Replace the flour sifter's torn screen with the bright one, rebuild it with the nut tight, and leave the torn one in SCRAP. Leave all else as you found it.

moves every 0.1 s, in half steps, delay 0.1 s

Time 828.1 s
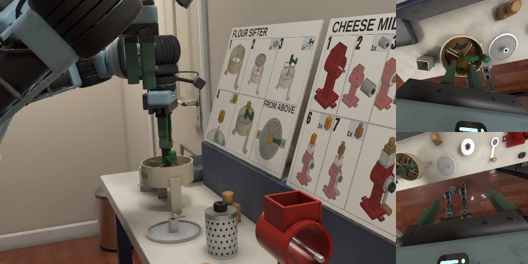C511 R475518464501600500534499406110e470488391 L478559530500600500487500401027e426515586

L500498500500452500500
L500498500500416500500
L500498500500400500500e494482500
L500498500500398500500
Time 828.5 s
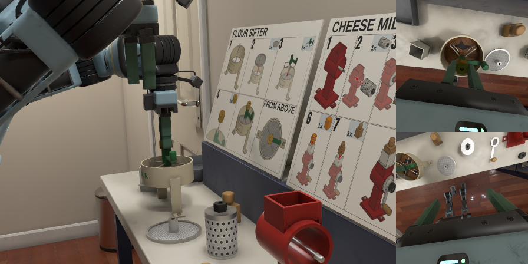C511 R475518464501600500534499406110e470488391 L478559530500600500532500405027e426514586

L500498500502400499500
L500498500502400499500
L500498500502398499500e495478497
L500496500502398499500
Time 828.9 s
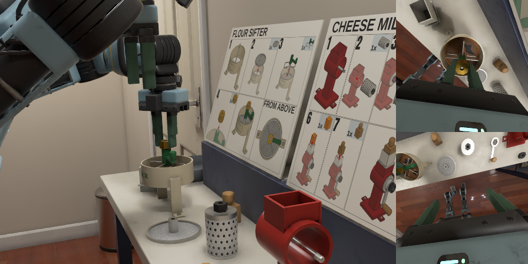C511 R475518464501600500534499406110e470488392 L478559530500600499589500454027e425511585

L500496500502398499500
L500496500503398500500
L500496500503400500500
L500496500502398499500e496476493
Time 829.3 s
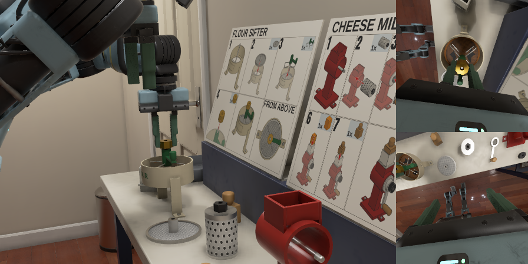C511 R475518464501600499534499406110e470488392 L478559530500600499595500530027e424507585

L500496500503398500500
L500496500503400500500
L500494500502400499500
L500494500502398499500e494472490
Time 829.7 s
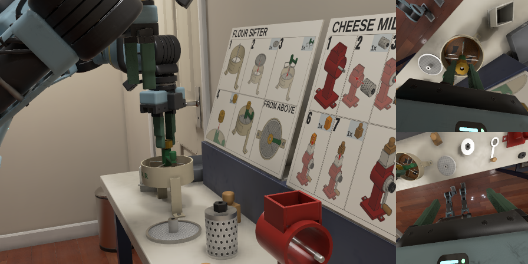C511 R475518464501600499534499406110e470488392 L478559530500600499547501588027e424503584

L500494500503398500500
L500494500503398500500
L500494500502398499500
L500494500503398500500e494472487
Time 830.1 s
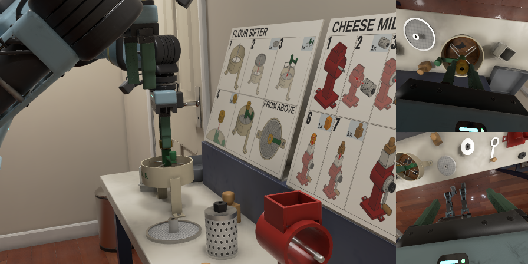C511 R475518464501600500534499406110e470488392 L478559530500600499471501596027e422499583

L500494500503398500500
L500492500502400499500
L500492500503400500500e493470483
L500492500503398500500e494470478
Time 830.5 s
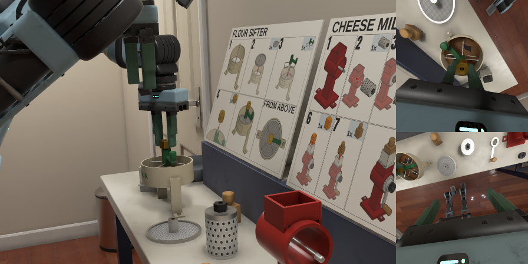C511 R476518464501600499534499406110e470488392 L478559530500600499413501549027e421494581

L500492500502396499500e491470481
L500492500502398499500e492468478
L500492500501398502500
L500492500500408500500
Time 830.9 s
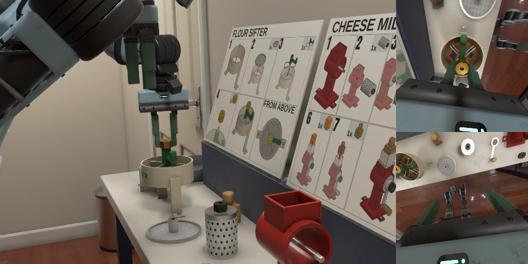C511 R476518464501600500534499406110e470488392 L478559530500600499404500473027e419488577

L500492500502446499500
hold
hold
L500492500501500502512
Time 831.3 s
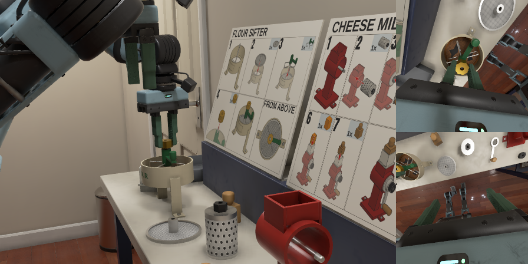C511 R476518464501600499534499406110e470488392 L478559530500600499418500442027e418485574

hold
hold
hold
hold
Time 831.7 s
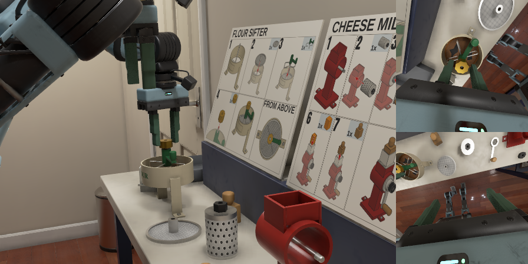C511 R475518463501600500534499406110e470488392 L478558530500600500418500442039e418484574

L500502500500528500500
L500502500500570500500
L500502500500594500500
L500500500500602500500
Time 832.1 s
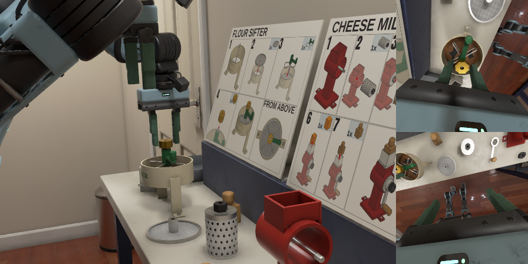C511 R475518463501600500534499406110e471488392 L478558530500600500404500474039e419486575

L498500501498602501500
L500502500498602501500e506522513
L500502500500602500500
L500500500500602500500
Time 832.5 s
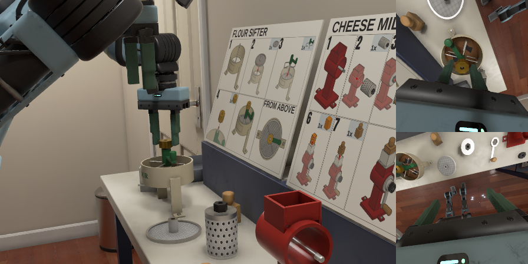C511 R475518464501600500534499406110e471488392 L478558530500600500413500549039e421492579

L500500500500602500500
L500500500500602500500
L500502500500604500500
L500502500500602500500e505518506
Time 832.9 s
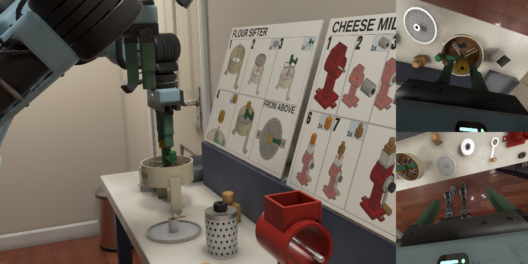C511 R475518464501600500534499406110e470488392 L478558530500600500473500596039e422498582

L500500500500602500500
L500500500498602501500
L500502500500602503500
L500502500500602500500e505516503
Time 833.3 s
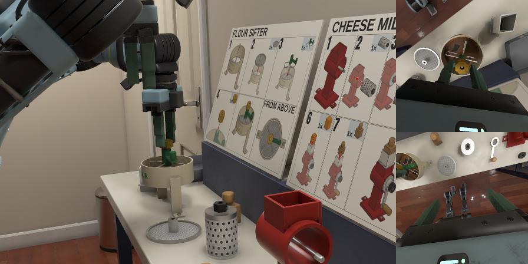C511 R475518463501600500534499406110e471488392 L478558530500600500549500587039e423502584

L500500500500602500500
L499500498500602500500
L500502500500602500500
L500502500498602501500e504512502
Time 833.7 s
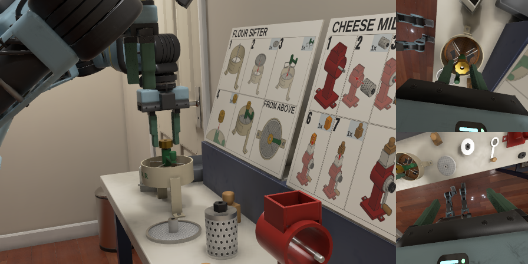C511 R475518463501600500534499406110e470488392 L478558530500600500596500527039e424506585

L500500500498576501500
L500500500500534500500
hold
L500500500500498500461
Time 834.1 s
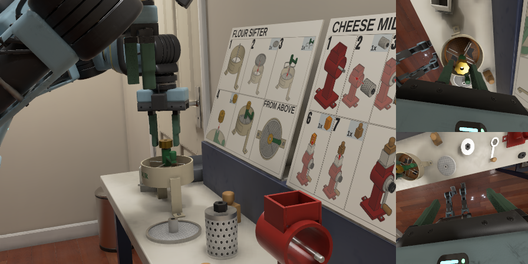C511 R475518463501600499534499406110e470488392 L478559530500600500598500482039e425509585

hold
hold
hold
hold
L500498500500474500500
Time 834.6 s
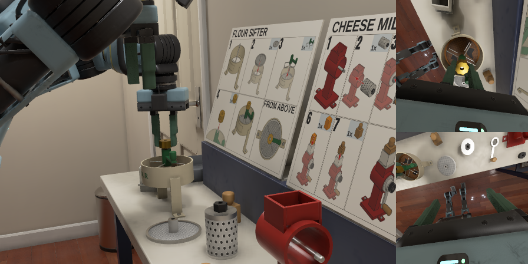C511 R475518464501600500534499406110e470488392 L478559530500600500599500483027e425509585

L500498500500434500500
L500498500500410500500
L500498500502404499500e496478493
L500498500502402499500
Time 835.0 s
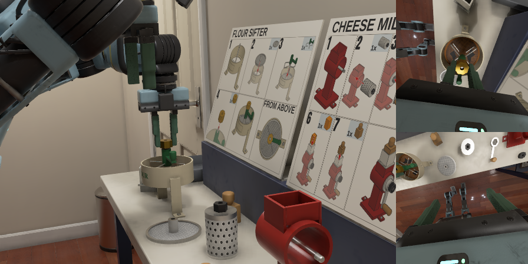C511 R475518464501600500534499406110e470488392 L478559530500600500594500534027e425507585

L500496500500402500500
L500496500502402499500
L500496500502402499500e493474492
L500496500502402499500
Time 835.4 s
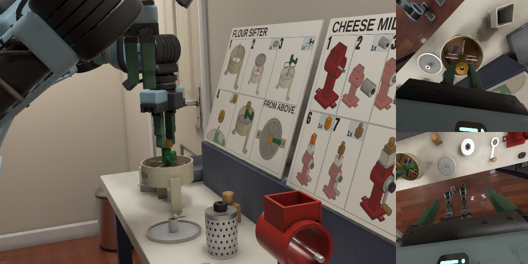C511 R475518464501600500534499406110e470488392 L478559530500600499545501589027e424503584

L500496500502402499500
L500494500502402499500
L500494500503402500500
L500494500503402500500e494472487
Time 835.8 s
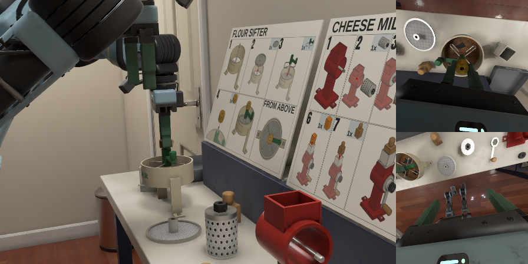C511 R475518464501600499534499406110e470488392 L478559530500600499473501596027e422499583

L500494500503402500500
L500494500503402500500
L500492500503402500500
L500492500503402500500e491468481
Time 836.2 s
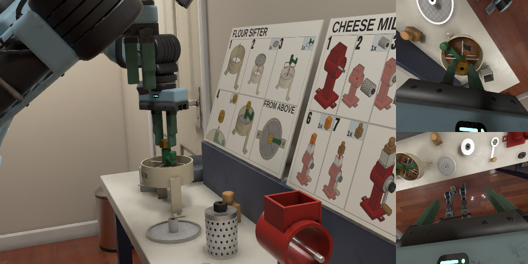C511 R475518464501600499534499406110e470488392 L478559530500600499414501552027e421494581

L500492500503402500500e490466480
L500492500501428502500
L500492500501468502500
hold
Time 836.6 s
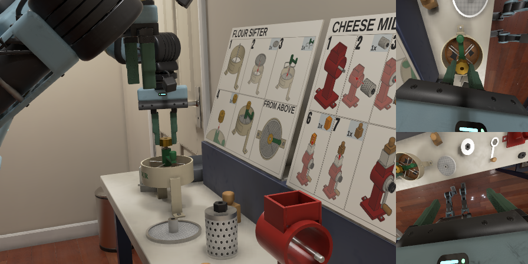C511 R475518463501600500534499406110e470488392 L478557530500600499400500494027e420489578

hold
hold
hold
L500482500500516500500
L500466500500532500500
